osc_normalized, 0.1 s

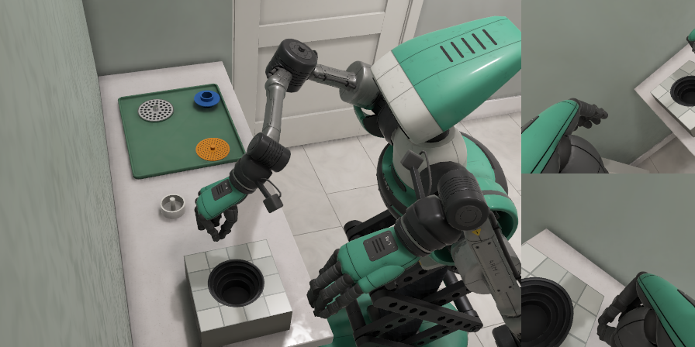R 564 113 130, -1 0 -100, 100 7 -1, 0, tips 14 39 124, 18 49 125, 6 43 70, -10 41 62, -22 40 56. L 400 398 325, 0 0 -100, -100 0 0, 96, tips 15 12 123, 21 -106 124, 4 -106 125, -13 -107 122, -28 -104 102. Base. Camera 648 807 1014, -16 -69 -71, -98 19 4

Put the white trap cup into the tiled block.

[0.027, -0.072, -0.009, 0.000, 0.000, 0.000, 0.84, 0.000, -0.051, 0.003, -0.006, 0.050, 0.003, 0.000, 0.000, 0.018, 0.000, 0.000, 0.007, 0.000, -0.003, 0.014, 0.000, 0.000, 0.000, 0.000, 0.000, 0.000, -1.00, 0.000, 0.000, 0.000, 0.000, 0.000, 0.000, 0.000, 0.000, 0.000, 0.000, 0.000, 0.000, 0.000, 0.000, 0.000, 0.000, 0.000, 0.000]
